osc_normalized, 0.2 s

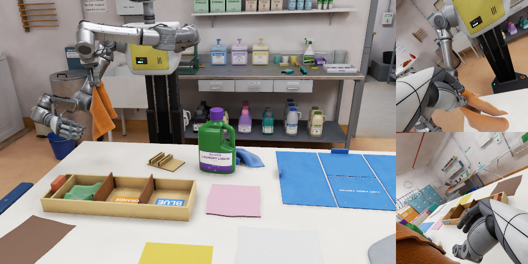R 649 -200 186, -25 92 -31, 97 26 0, 34, tips 15 26 134, 25 76 135, 6 76 135, -11 76 132. L 580 -120 373, -3 -2 -100, 92 40 -3, 1, tips 20 -57 132, 26 -75 136, 6 -75 134, -11 -71 131. Base. Camera 1935 547 746, -91 -14 -40, -14 99 -4

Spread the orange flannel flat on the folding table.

[0.000, 0.000, 0.000, 0.000, 0.000, 0.000, 0.35, 0.000, 0.000, 0.000, 0.000, 0.000, 0.000, 0.000, 0.000, 0.000, 0.000, 0.000, 0.000, 0.006, -0.002, -0.004, 0.018, 0.025, 0.034, 1.00, 0.000, 0.004, -0.006, 0.000, 0.000, 0.000, 0.000, 0.000, 0.000, 0.000, 0.000, 0.000, 0.000, 0.000, 0.000]
